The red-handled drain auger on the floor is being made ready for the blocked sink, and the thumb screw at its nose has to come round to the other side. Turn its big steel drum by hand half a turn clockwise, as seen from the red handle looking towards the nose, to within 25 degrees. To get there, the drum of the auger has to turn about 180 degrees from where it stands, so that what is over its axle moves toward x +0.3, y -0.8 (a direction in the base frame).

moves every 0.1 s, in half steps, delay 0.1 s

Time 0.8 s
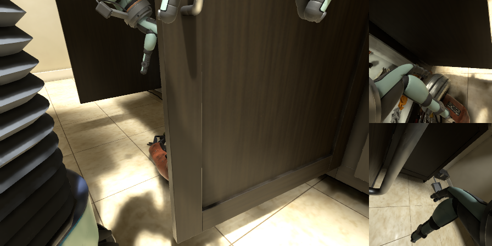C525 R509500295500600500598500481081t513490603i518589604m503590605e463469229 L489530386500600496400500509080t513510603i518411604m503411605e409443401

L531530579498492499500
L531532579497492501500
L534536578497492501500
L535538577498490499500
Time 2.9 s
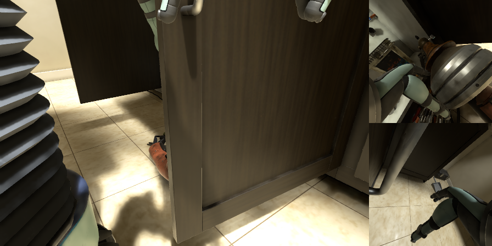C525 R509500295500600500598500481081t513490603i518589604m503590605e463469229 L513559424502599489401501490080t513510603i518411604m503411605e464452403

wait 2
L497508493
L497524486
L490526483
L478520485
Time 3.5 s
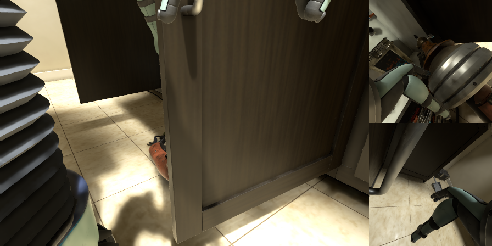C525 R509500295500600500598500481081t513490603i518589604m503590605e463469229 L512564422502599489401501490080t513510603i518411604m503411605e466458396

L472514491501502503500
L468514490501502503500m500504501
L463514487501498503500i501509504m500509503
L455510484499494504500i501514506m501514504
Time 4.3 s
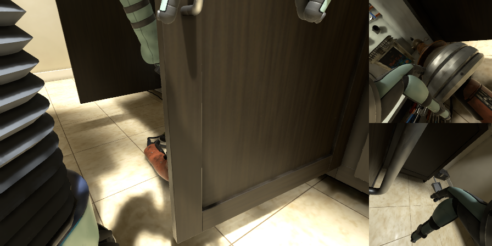C525 R509500295500600500598500481081t513490603i518589604m503590605e462469230 L502565419505599491402504482080t513511603i516397597m502398601e453457401

L452514470497496508500i503531510m503527504
L455514470498496511500i503529508m503525503
L454514469497496512500i503528507m503523502
L455514467496496509500i503526506
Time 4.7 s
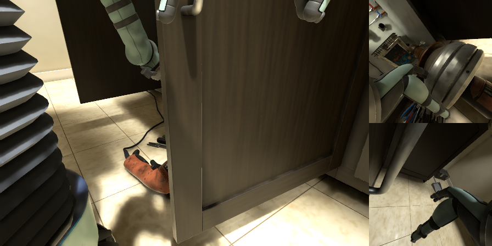C525 R509500295500600500598500481081t513490603i518589604m503590605e463469229 L494565417507599491403505476080t513511603i515409603m503412606e443456402

L457514466496496509500i504525505
L457512466496496509500m502513500
L459512468496496509500m501509500
L458512469498496511500i504520504m501508500
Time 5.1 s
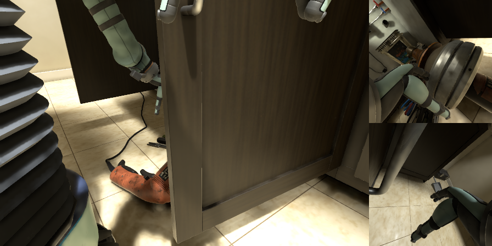C525 R509500295500600500598500481081t513490603i518589604m503590605e463469229 L487565413507599491405504470080t513510603i516414605m504418607e435457400

L468510476i504520504m500506500
L481510482497502508500i505519504m500506500
Lm500504500
Li505517503m499502500
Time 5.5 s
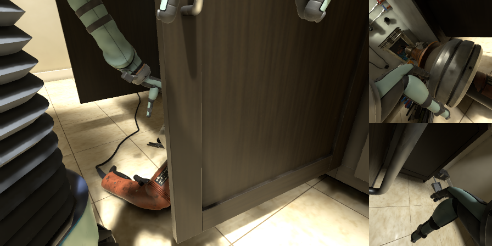C525 R509500295500600500598500481081t513490603i518589604m503590605e463469230 L482566410507599491406503466080t513510603i517415605m505418606e428457397

Li504516503m499500500
Li503515503m499498500
Lm499497499
Li501515503m499496499
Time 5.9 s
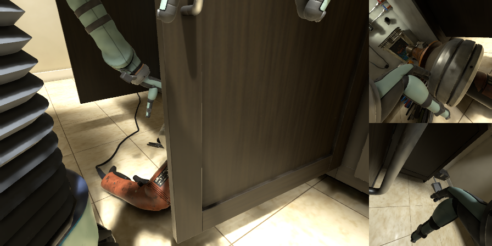C525 R509499295500600500598500481081t513490603i518589604m503590605e463469230 L482566409507599490406503466080t513510603i520413605m504417606e428457397

Lm499496499
Lm500495500
Li500514503
hold
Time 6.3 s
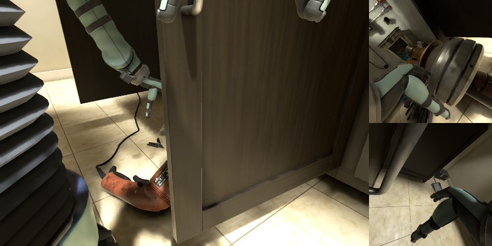C525 R509499295500600500598500481081t513490603i518589604m503590605e463469230 L482566409506599490406503466080t513510603i520412605m503411606e428457397

hold
Li500514503e516500506
Li500513503e523496513
Le529492517
Le534492518
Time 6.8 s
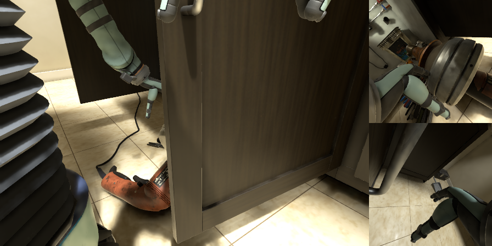C525 R509500295500600500598500481081t513490603i518589604m503590605e463469230 L482566409506599490406503466080t513510603i518412605m503411606e431456400

Li500512503e534492518
L499502497499496504500
L501494496502490504500e484502494
L504472483503482502500
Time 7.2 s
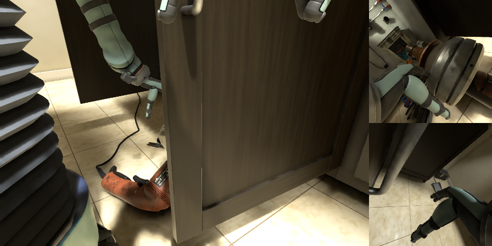C525 R509500295500600500598500481081t513490603i518589604m503590605e463469229 L482566409506599491407503464080t513510603i518414605m503411606e432455401

L510450471503476499500i500509502
L522448450502472497500i500505501
L530464434503472499500i500495499
L531484436503474499500i500489497e510520482
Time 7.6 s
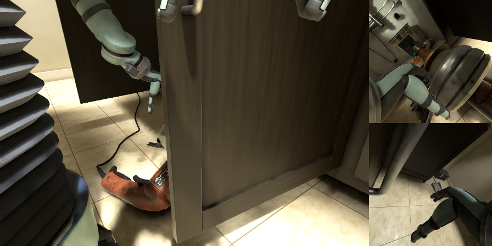C525 R509499295500600500598500481081t513490603i518589604m503590605e463469229 L485558403509599494414505449080t513510603i518423607m503411606e426452402

L526498450504476498500i500490497e505534467
L516508470501486498500e507530471
R498498499 L503518485
L490520486
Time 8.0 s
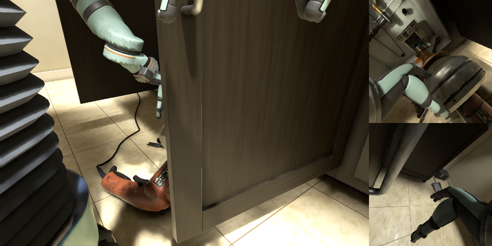C525 R509500295500600500598500481081t513490603i518589604m503590605e463469229 L491558392510600498424506435080t513510603i518415606m503411606e428457398

L479518481i500497499
L476518479m500502500
L476518479i500505502m500507501
L473514475i500511505m500512503
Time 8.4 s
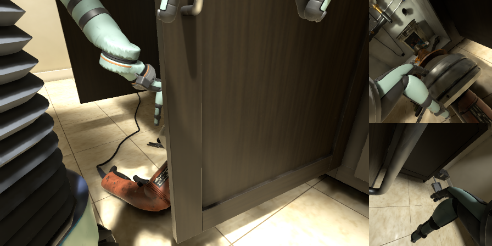C525 R509500295500600500598500481081t513490603i518589604m503590605e462469229 L489561389511599499424508435080t513511603i518400599m503399602e426460393

L470510473i500516507m500518505
L467510473i500519508m500520505
L467510473i500521508m500523505
L469508474i500523508m500524505
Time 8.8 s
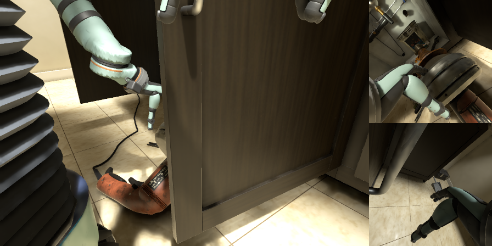C525 R509500295500600500598500481081t513490603i518589604m503590605e462469229 L484562385512599499424509435080t513511603i518400599m504399601e423460391

L469510474i499524508m500526505
L467510473i499524507m500526504
L467510473i499524507m500526504
L467512473i499524506m500525503
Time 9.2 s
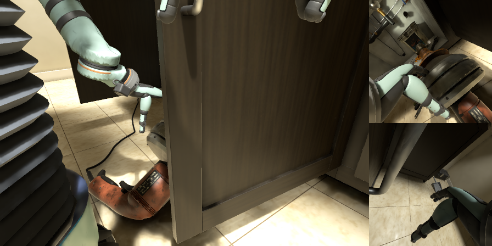C525 R509500295500600500598500481081t513490603i518589604m503590605e462469230 L480561381513599500424509435080t513511603i518407603m504406604e419460389

L469512474m500524503
L476514482i499521505
Lm499522502
hold
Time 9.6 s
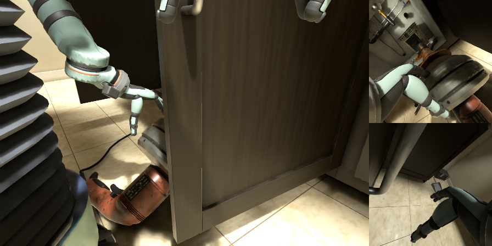C525 R509500295500600500598500481081t513490603i518589604m503590605e462469230 L477561378513599500424510435080t513510603i518413605m504411605e417460388

Li499517503
Li499515503
Li499514503m499518502
Li499513503m499517502
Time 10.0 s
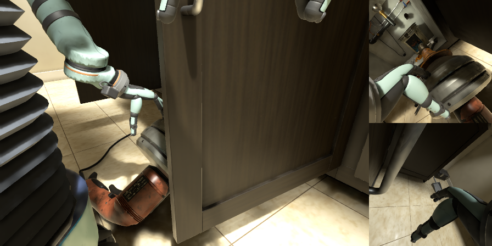C525 R509500295500600500598500481081t513490603i518589604m503590605e462469230 L477561378513599500424510436080t513510603i518415606m504413605e417460388

Li499512503m499516502
Li499510502
Li499509502m499515502
Li499509502m499514502
Li499508502
Li499508502m500514502
Li499507502m500513502
Li499507502
Li499506501m500513501
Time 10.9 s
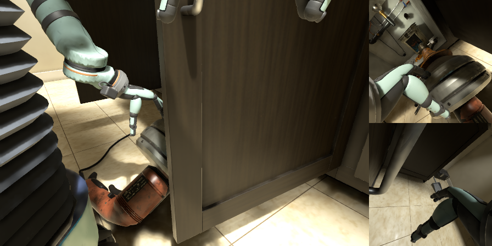C525 R509500295500600500598500481081t513490603i518589604m503590605e463469230 L476561378513599500424510436080t513510603i518414605m503412606e417460387

L496510499493502507500m500512501
L503502507491504506500i498505501
L499490516491508503500
L488476525490514501500i499500500m500508501
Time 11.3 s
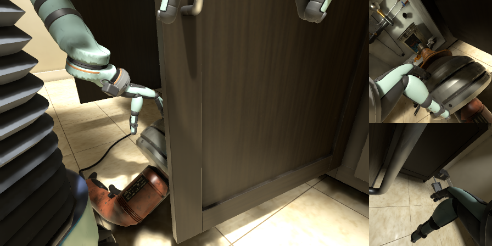C525 R509500295500600500598500481081t513490603i518589604m503590605e463469229 L477560379512599497422508438079t513510603i517419607m503419606e417458391

L479480532491520496500i500497499m500503501
L475502537491524492500i501492498m500497500
L479518527492520494500i501492498m500490499
L488520507i501493498m500490498
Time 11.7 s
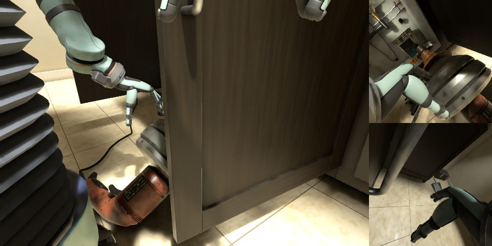C525 R509499295500600500598500481081t513490603i518589604m503590605e463469229 L473560386515598488414508450080t513511603i517415606m503418607e416454396

L490520491i501496499m500492499
L482520483m500496499
L476516482
L475516483
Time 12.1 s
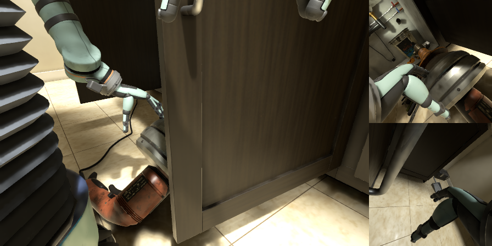C525 R509499295500600500598500481081t513490603i518589604m503590605e463469229 L470563384516598489414509450080t513511603i518404601m503403603e416456393

L475514480499500504500i500508504m501508502
L469510474499496504500i500513506m501513503
L467508470497494505500i500518508m501517505
L469508472497494505500i500521508m500520505
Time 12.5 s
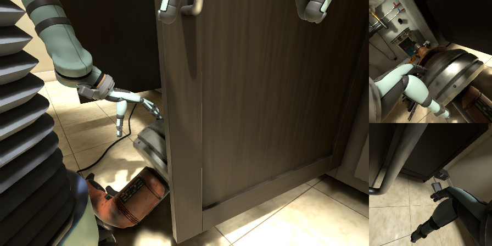C525 R509500295500600500598500481081t513490603i518589604m503590605e463469230 L467564381517598490415509448080t513511603i518399599m504399602e414457390

L470508470497496505500i499523509m500522505
L470510470497496505500i499523508m500523504
L470510470497494505500i499524507m500523504
L470510470496494507500i499524507m500523504
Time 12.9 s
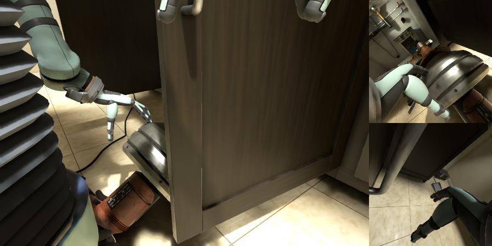C525 R509500295500600500598500481081t513490603i518589604m503590605e463469229 L463564377519598491418510444080t513511603i518404601m504403603e411457387

L471510471496496507500i499526508m500526504
Li500530509m500530504
L486500488i500533509m501532504
L498482499i500535509m501534504
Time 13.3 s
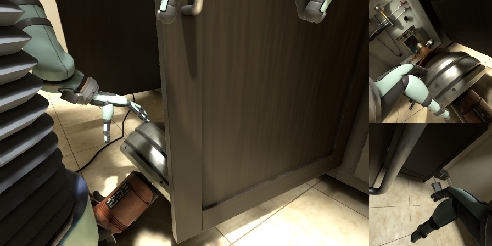C525 R509500295500600500598500481081t513490603i518589604m503590605e462469230 L462563375519598491420510441080t513511603i518404601m503403603e409457385

L494472508496504507500i500534507m501533502
L483468515495504504500i500528505m501528500
L472480524492506497500i499522503
L472504541488508489500i500497500m501500500
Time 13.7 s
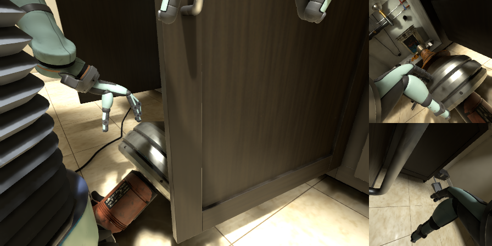C525 R509500295500600500598500481081t513490603i518589604m503590605e463469230 L460558378517598488418508443066t513510603i518432609m504431606e406453389

L473524551486510488500i500480497m500483501
L476536554483510489500i500478496m500478500
L486540546485510490500i500485496m499484499
L495540535488508489500
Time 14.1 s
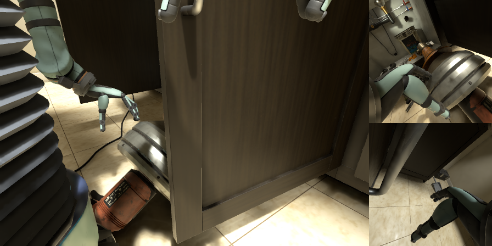C525 R509500295500600500598500481081t513490603i518589604m503590605e463469229 L455565390525593475414509449080t513510603i517414605m504414606e418456395

L501528520490506493500i500496499
hold
hold
hold
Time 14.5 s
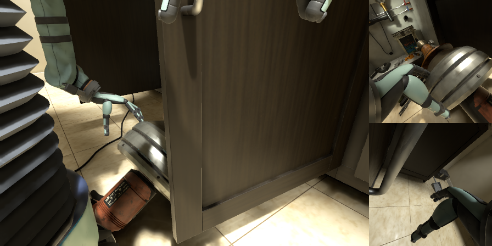C525 R509500295500600500598500481081t513490603i518589604m503590605e463469229 L455569392527591470413510451080t513510603i518410604m503410605e424461392

hold
Li500501500
hold
L501500503
Lm501501500
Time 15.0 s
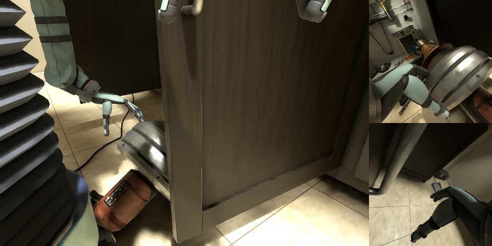C525 R509500295500600500598500481081t513490603i518589604m503590605e463469229 L455569393527591470413510451080t513511603i518410604m503410605e424461391

hold
hold
hold
hold
Lm500501500
hold
Lm499501500
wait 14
Lm500501500
hold
hold
hold
hold
Lm501500501
hold
hold
Lm500501500
hold
hold
hold
hold
Lm499501500
hold
hold
hold
hold
hold
